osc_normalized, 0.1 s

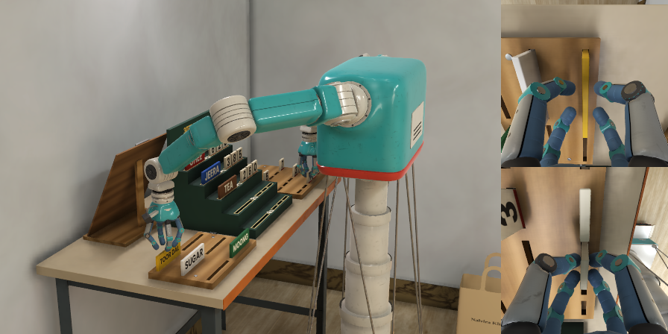R 313 -356 831, 0 1 -100, -72 69 1, 14, tips 0 -14 123, 14 0 123, 0 13 124, -16 0 123. L 454 483 859, -1 0 -100, 70 72 0, 34, tips 0 24 123, 23 0 123, 0 -24 123, -24 0 123. Base. Camera -454 2049 1618, 37 -88 -29, -92 -38 -1

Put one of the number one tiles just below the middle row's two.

[0.000, 0.000, 0.000, 0.000, 0.000, 0.000, 1.00, 0.000, -0.020, 0.001, 0.014, 0.000, -0.004, 0.000, 0.013, -0.004, -0.014, 0.000, 0.002, 0.000, 0.000, 0.000, 0.000, 0.000, 0.000, 0.47, 0.000, 0.000, 0.000, 0.000, 0.000, 0.000, 0.000, 0.000, 0.000, 0.000, 0.000, 0.000, 0.000, 0.000, 0.000]
